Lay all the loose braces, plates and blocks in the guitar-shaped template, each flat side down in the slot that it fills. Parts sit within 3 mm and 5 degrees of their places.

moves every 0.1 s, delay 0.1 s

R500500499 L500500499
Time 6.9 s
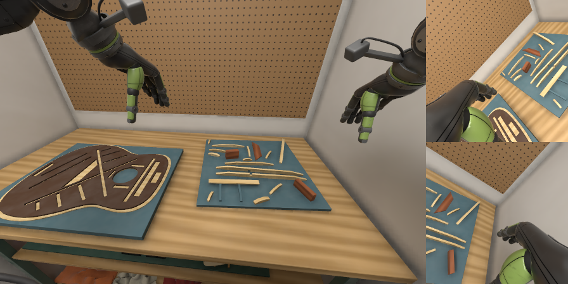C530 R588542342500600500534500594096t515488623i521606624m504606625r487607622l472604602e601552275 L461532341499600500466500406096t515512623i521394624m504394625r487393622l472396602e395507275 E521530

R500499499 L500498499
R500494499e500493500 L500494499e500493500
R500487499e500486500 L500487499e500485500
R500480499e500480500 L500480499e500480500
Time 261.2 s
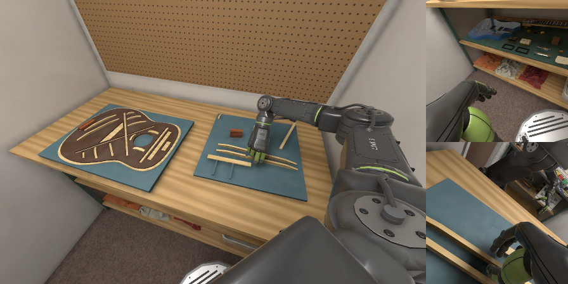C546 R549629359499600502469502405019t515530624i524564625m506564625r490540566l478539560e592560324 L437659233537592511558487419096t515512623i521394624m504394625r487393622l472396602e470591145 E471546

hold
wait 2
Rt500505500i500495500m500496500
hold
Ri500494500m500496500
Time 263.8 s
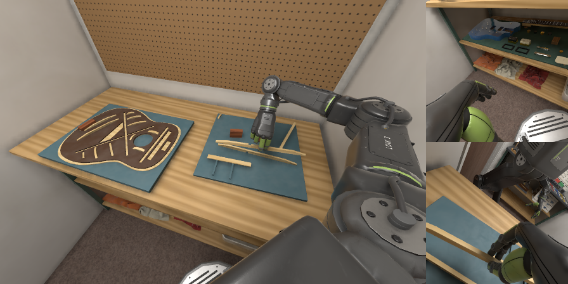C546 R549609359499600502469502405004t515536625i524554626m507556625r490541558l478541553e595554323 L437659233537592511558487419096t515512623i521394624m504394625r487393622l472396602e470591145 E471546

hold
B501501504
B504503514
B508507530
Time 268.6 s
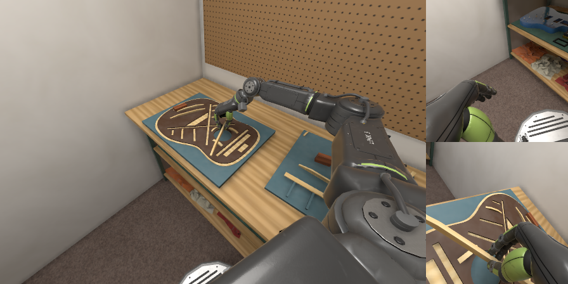C546 R506618388500600500408500540004t516537625i525556626m506556625r490542558l479541553e581562328 L435667229537592512559487420096t515512623i521394624m504394625r487393622l472396602e469600142 E471546

R485501511501518500500
R484500512501519500500
R484501512500519500500
R485501513500519500500
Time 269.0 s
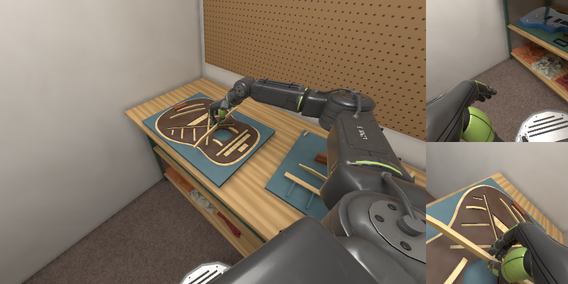C546 R500617393500600501420499560004t516537625i525556626m506556625r490542558l479541553e577561330 L435667229537592512559487420096t515512623i521394624m504394625r487393622l472396602e469600142 E471546

R485501513501519500500
R484501512501519500500
R484502512500519500500
R485502512500519500500
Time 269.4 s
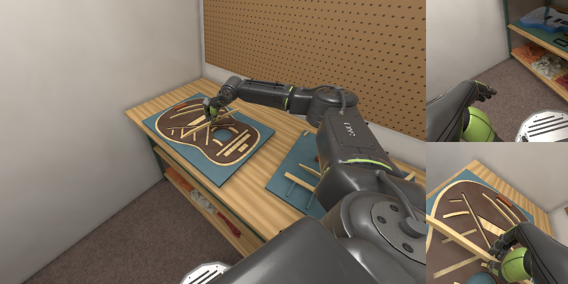C546 R493618398500600501440499580004t516537625i525556626m506556625r490542558l479541553e569560333 L435667229537592512559487420096t515512623i521394624m504394625r487393622l472396602e469600142 E471546

R485502512501519500500
R484503512501519500500
R484505512501519500500e469499506
R485507512501519499500t500508497i498494498
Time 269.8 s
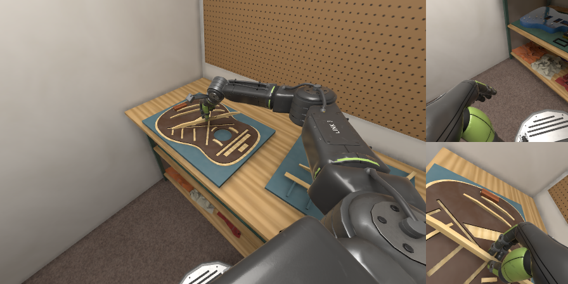C546 R487618404499600501466499594004t516537625i525556626m506556625r490542558l479541553e558561336 L435667229537592512559487420096t515512623i521394624m504394625r487393622l472396602e469600142 E471546

R485508512501518499500
R487514510500516500500
R490516508501512500500
R495518504501507500500
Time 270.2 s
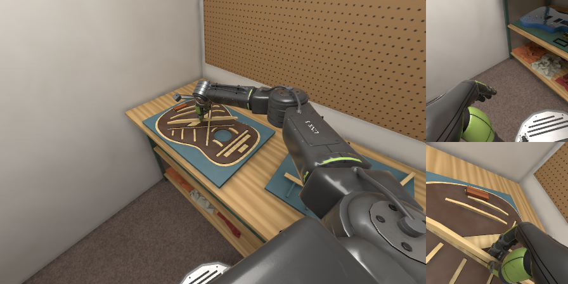C546 R480623409500600502492498600004t515537624i524555626m506556625r490542557l479541553e544563337 L435668229537592512559487420096t515512623i521394624m504394625r487393622l472396602e469600142 E471546

R498516501
R500509499500500500500
R500503499
hold
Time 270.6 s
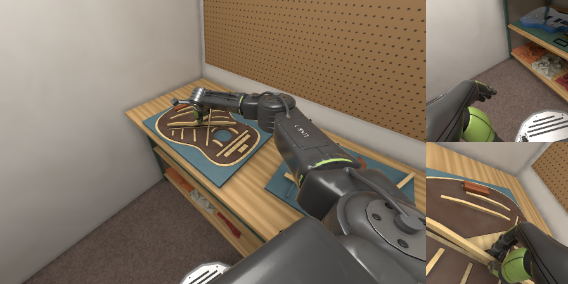C546 R479629410500600502498498600004t515536624i524555626m506556625r490542557l479541553e539567337 L435668229537592512559487420096t515512623i521394624m504394625r487393622l472396602e469600142 E471546

hold
R499502499503497499500
R499504499506495498500
R500506499505496498500
R500505499
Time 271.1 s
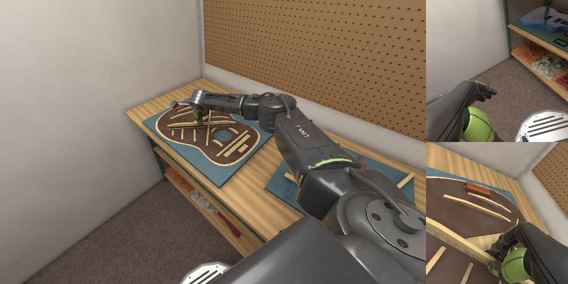C546 R479630410502600506494494600004t515536624i524555626m506556625r490542557l479541553e540567337 L435668229537592512559487420096t515512623i521394624m504394625r487393622l472396602e469600142 E471546

R500505499500499500500
R499504499
R500503500500501500500
R499502500500502500500
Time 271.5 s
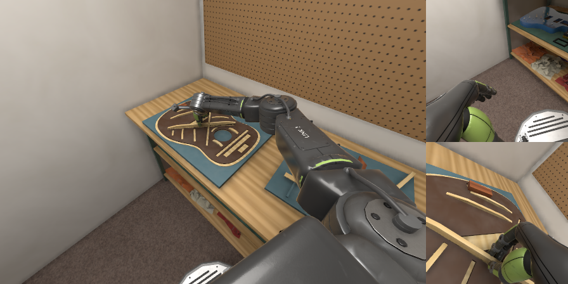C546 R479632410502600508492492599004t515536624i524555626m506556625r490542557l479541553e540568337 L435668229537592512559487420096t515512623i521394624m504394625r487393622l472396602e469600142 E471546

R499502500500500499500
R499501499500498499500
R499501499
R498501500500501500500
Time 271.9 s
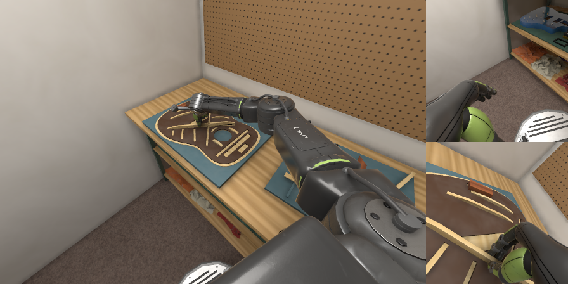C546 R478632410503600508492492599004t515536624i524555626m506556625r490542557l479541553e539569336 L435668229537592512559487420096t515512623i521394624m504394625r487393622l472396602e469600142 E471546

hold
hold
hold
R500501499
R500502499500500501500
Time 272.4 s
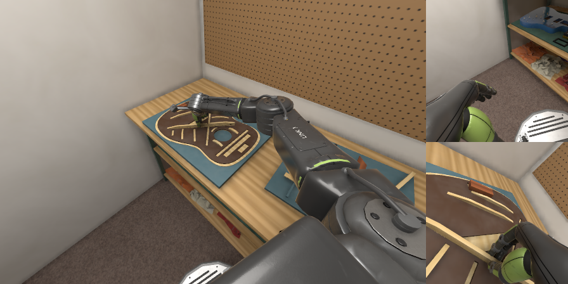C546 R478633410503600508493492599004t515536624i524555626m506556625r490542557l479541553e538569336 L435668229537592512559487420096t515512623i521394624m504394625r487393622l472396602e469600142 E471546

R501502498
R501501499500500501500
R500501500500500501500
R500502501500499501500
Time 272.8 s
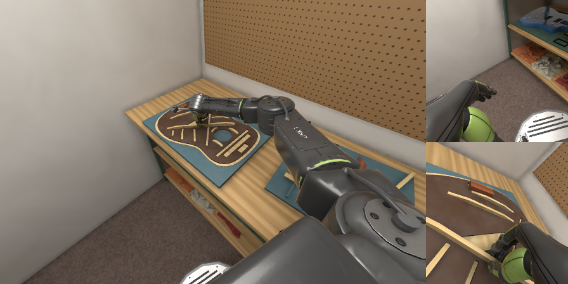C546 R478633409502600508493492599004t515536624i524555626m506556625r490542557l479541553e539569336 L435668229537592512559487420096t515512623i521394624m504394625r487393622l472396602e469600142 E471546

hold
R501502500500500501500
hold
R501501499
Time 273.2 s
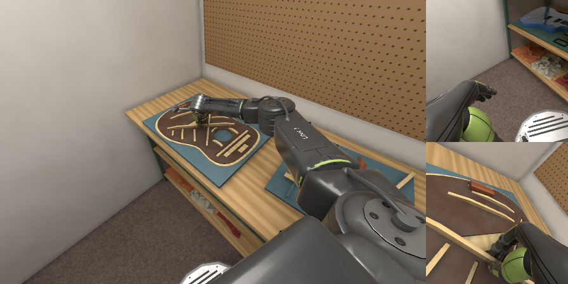C546 R478634410500600508492492599004t515536624i524555626m506556625r490542557l479541553e540570336 L435668229537592512559487420096t515512623i521394624m504394625r487393622l472396602e469600142 E471546

hold
hold
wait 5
Rt501504499i500498499m500498499
Rt501500500i500499500m500499500
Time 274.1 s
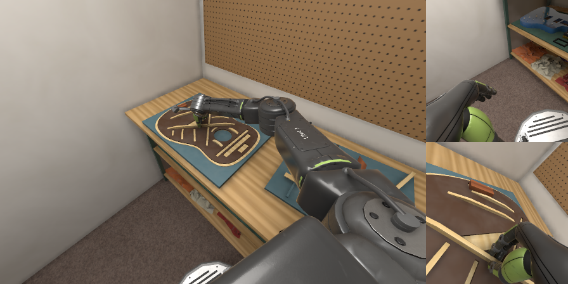C546 R478634410500600508492492599004t515536624i524555626m506556625r490542557l479541553e540570336 L435668229537592512559487420096t515512623i521394624m504394625r487393622l472396602e469600142 E471546

Rt500498500i500502500m500502500
Rt500496500i500504500m500505500
Rt500494500i500511500m500507500r500500502l500500502
Ri499507500m500505500r500500503
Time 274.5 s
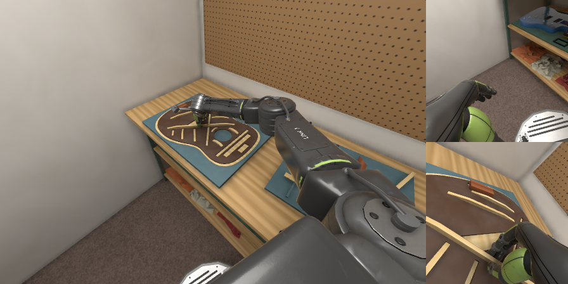C546 R478634410500600508492492599009t515534624i524557626m506558625r490542557l479541553e540569336 L435668229537592512559487420096t515512623i521394624m504394625r487393622l472396602e469600142 E471546

Ri499503499r500499504l501497503
Rt499498500r500500504l501498503
Rl500499504
Rr499500502
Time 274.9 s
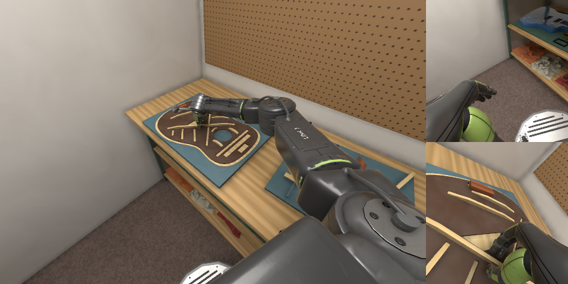C546 R478634410500600508492492599019t515529624i523563625m506563625r490541562l479539556e540569336 L435668229537592512559487420096t515512623i521394624m504394625r487393622l472396602e469600142 E471546

R501499500r499500502l500500502
R501497500
R500493500t500502500r500499501e500493502
R500489499
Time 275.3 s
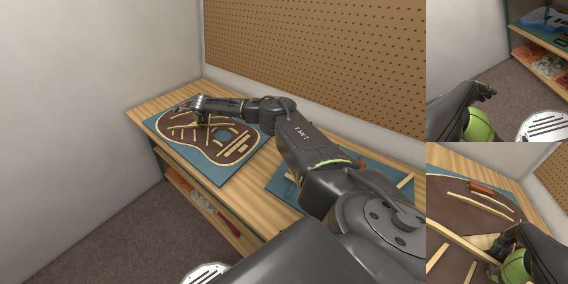C546 R478633410500600508492492599019t515529624i523563625m506563625r490542565l479539559e541568337 L435668229537592512559487420096t515512623i521394624m504394625r487393622l472396602e469600142 E471546

R500483499r500499501
R500476500
R500476500
R500481500
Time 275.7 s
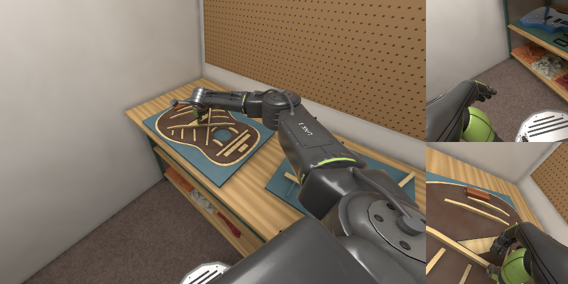C546 R478623410500600508492492599017t515531624i523563625m506563625r490540566l479539559e542563337 L435667229537592512559487420096t515512623i521394624m504394625r487393622l472396602e469600142 E471546

R500489499
hold
hold
hold
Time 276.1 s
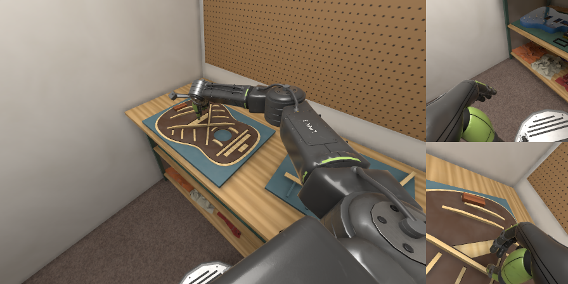C546 R478619410500600508492492599017t515531624i523563625m506563625r490540566l479539559e543562337 L435667229537592512559487420096t515512623i521394624m504394625r487393622l472396602e469600142 E471546

hold
hold
R499500500e499507500
Re500514499
Re500521498
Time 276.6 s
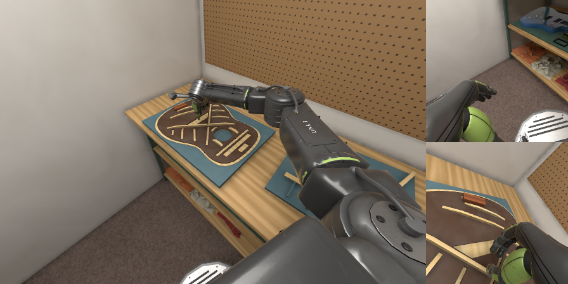C546 R478619410500600508492492599017t515531624i523563625m506563625r490540566l479539559e543563337 L435667229537592512559487420096t515512623i521394624m504394625r487393622l472396602e469600142 E471546

R500500500501500500500e501521497
R500500500e499520497
Re497521496
R500500500e496521495
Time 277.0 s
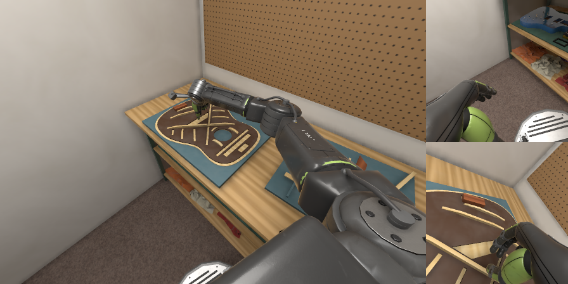C546 R478619409500600508492492599017t515531624i523563625m506563625r490540566l479539559e543574336 L435667229537592512559487420096t515512623i521394624m504394625r487393622l472396602e469600142 E471546

Re495520495
R500500500e494520494
R500500500501500500500e492520494
R500500500e491519493
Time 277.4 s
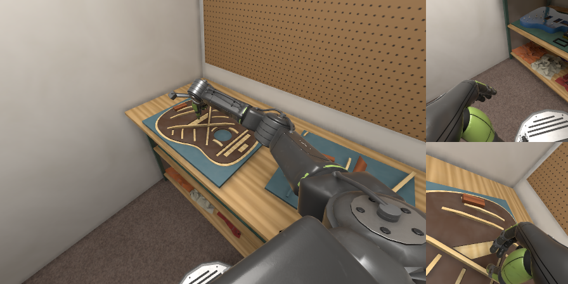C546 R478619410500600508492492599017t515531624i523563625m506563625r490540566l479539559e541580334 L435667229537592512559487420096t515512623i521394624m504394625r487393622l472396602e469600142 E471546

R499500500e489519492
R500500500e488518492
R500500500e487517491
Re486515491
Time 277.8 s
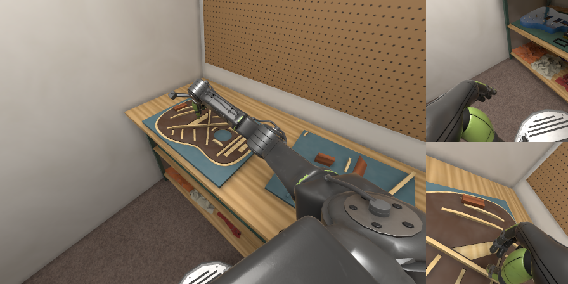C546 R478619410500600508492492599017t515531624i523563625m506563625r490540566l479539559e535590330 L435667229537592512559487420096t515512623i521394624m504394625r487393622l472396602e469600142 E471546

R500500500e485514491
Re489510493
R500501500
hold
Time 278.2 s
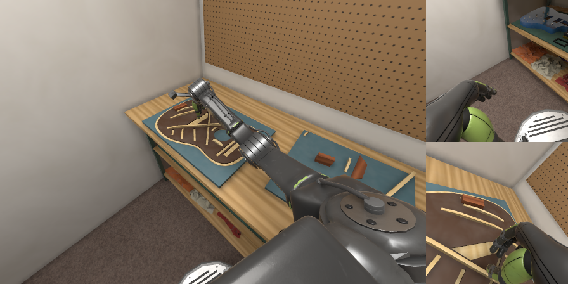C546 R478619410500600507492493599017t515531624i523563625m506563625r490540566l479539559e531594327 L435667229537592512559487420096t515512623i521394624m504394625r487393622l472396602e469600142 E471546

hold
R508500496500499500500t500499500m500501500
R518500493500498500500
R530501490500496500500
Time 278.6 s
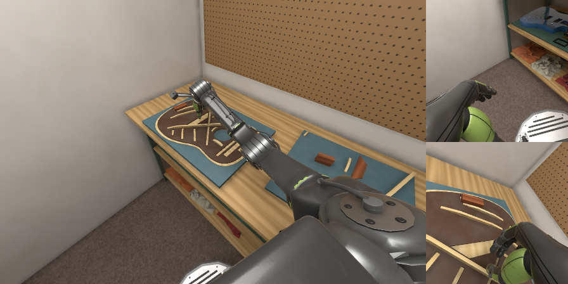C546 R482619408501600508491492599018t515530624i523563625m506564625r490540566l479539559e535596326 L435667229537592512559487420096t515512623i521394624m504394625r487393622l472396602e469600142 E471546

R538501486500495499500
R545501484499494499500
R549501482499493499500
R551501482499493499500
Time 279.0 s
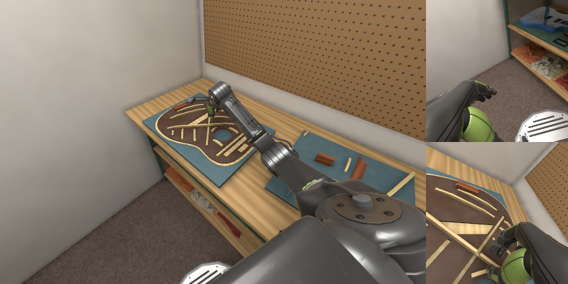C546 R498619403501600508484493598019t515530624i523563625m506564625r490540566l479539559e548601324 L435667229537592512559487420096t515512623i521394624m504394625r487393622l472396602e469600142 E471546

R550501482499493499500
R550500482499493499500
R550500482499493499500
R550501482498493499500
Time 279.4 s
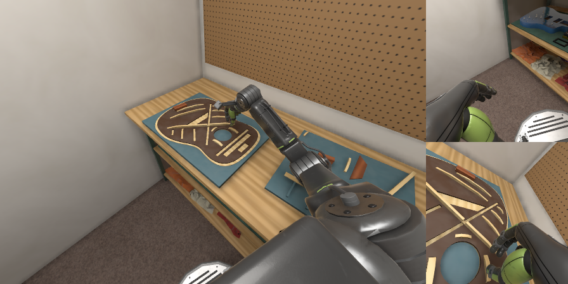C546 R523619394501600508472493596019t515530624i523563625m506564625r490540566l479539559e575603314 L435667229537592512559487420096t515512623i521394624m504394625r487393622l472396602e469600142 E471546

R550502482498493499500
R549501482499493499500
R549500482499493498500
R549500482499493498500
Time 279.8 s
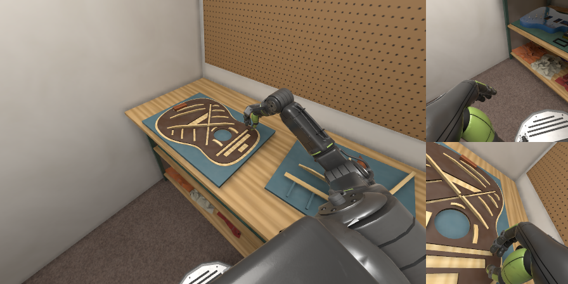C546 R545619387503600507462495592019t515530624i523563625m506564625r490540566l479539559e594598303 L435667229537592512559487420096t515512623i521394624m504394625r487393622l472396602e469600142 E471546

R549500483499493499500
R549501483499493499500
R549501483499493499500
R549501483500493498500
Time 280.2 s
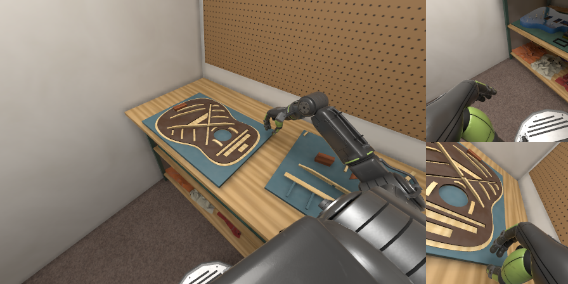C546 R564619380503600507454495588019t515530624i523563625m506564625r490540566l479539559e603595293 L435667229537592512559487420096t515512623i521394624m504394625r487393622l472396602e468600142 E471546

R549501483499493498500
R550501483499493498500
R550501483499493499500
R550501483499494499500
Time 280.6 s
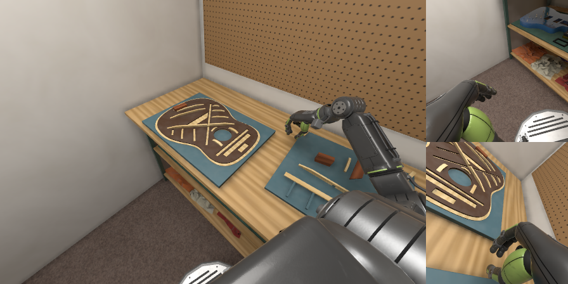C546 R586619373504600507444496583019t515530624i523563625m506564625r490540566l479539559e607597282 L435667229537592512559487420096t515512623i521394624m504394625r487393622l472396602e468600142 E471546

R550502483499494498500
R550501483499493498500
R550501483499493498500
R549501483500493498500
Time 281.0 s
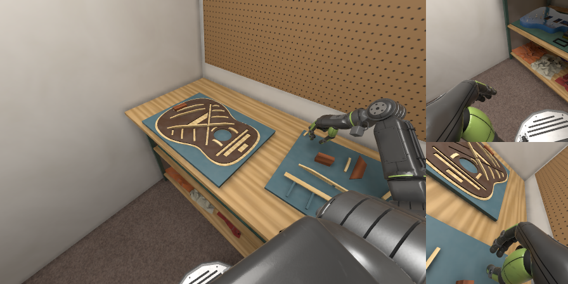C546 R608620365505600507436497577019t515530624i523563625m506564625r490540566l479539559e609597277 L435667229537592512559487420096t515512623i521394624m504394625r487393622l472396602e468600142 E471546

R549501483500493498500
R549502484499493498500
R548505484499494498500
R541511486500495498500
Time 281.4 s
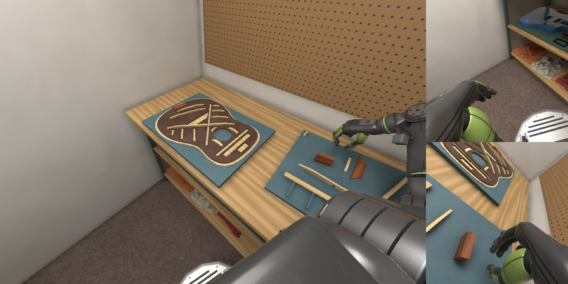C546 R630620357506600508429498570019t515530624i523563625m506564625r490540566l479539559e611592277 L435667229537592512559487420096t515512623i521394624m504394625r487393622l472396602e468600142 E471546

R532516489500496498500
R518517495499497499500
R507515499
R501509500500500499500
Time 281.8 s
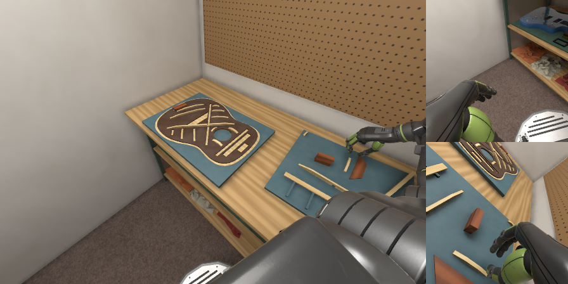C546 R642627354506599508425499566019t515530624i523563625m506564625r490540566l479539559e613587281 L435667229537592512559487420096t515512623i521394624m504394625r487393622l472396602e468600142 E471546

R499503500
hold
hold
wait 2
R498501500
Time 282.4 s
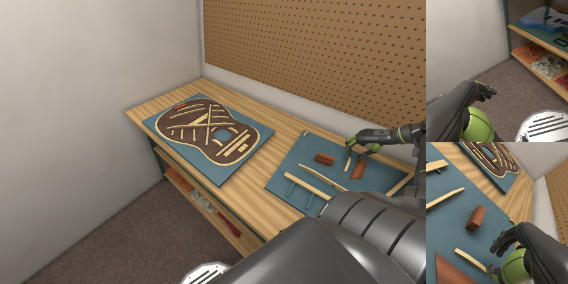C546 R642628353506599509425499566019t515530624i523563625m506564625r490540566l479539559e612588280 L435667229537592512559487420096t515512623i521394624m504394625r487393622l472396602e468600142 E471546

hold
R498500501
hold
hold
